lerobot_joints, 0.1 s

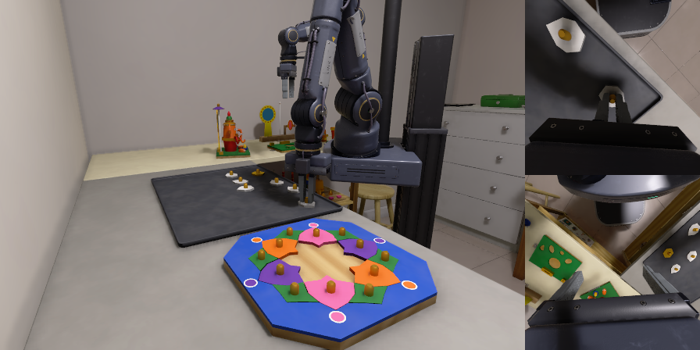R joints -30 10 4 107 -18 75 41, 342 -91 281, 0 0 -100, 0 100 0, 110. L joints 35 15 -30 135 -7 14 23, 175 426 25, 0 0 -100, -98 20 0, 11. Torso joints 510. Base. Camera 56 1183 304, 29 -92 -27, -95 -30 -2
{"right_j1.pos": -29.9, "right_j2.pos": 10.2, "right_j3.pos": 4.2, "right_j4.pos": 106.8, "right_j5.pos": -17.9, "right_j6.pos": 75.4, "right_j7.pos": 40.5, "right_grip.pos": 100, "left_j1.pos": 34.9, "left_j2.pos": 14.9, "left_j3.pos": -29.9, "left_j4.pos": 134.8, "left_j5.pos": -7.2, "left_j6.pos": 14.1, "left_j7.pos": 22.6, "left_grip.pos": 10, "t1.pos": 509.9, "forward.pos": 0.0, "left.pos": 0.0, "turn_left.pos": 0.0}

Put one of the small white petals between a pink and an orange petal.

{"right_j1.pos": -29.9, "right_j2.pos": 10.2, "right_j3.pos": 4.2, "right_j4.pos": 106.8, "right_j5.pos": -17.9, "right_j6.pos": 75.4, "right_j7.pos": 40.5, "right_grip.pos": 100, "left_j1.pos": 32.2, "left_j2.pos": 12.8, "left_j3.pos": -32.0, "left_j4.pos": 134.9, "left_j5.pos": -8.8, "left_j6.pos": 16.3, "left_j7.pos": 24.3, "left_grip.pos": 0, "t1.pos": 509.9, "forward.pos": 0.0, "left.pos": 0.0, "turn_left.pos": 0.0}
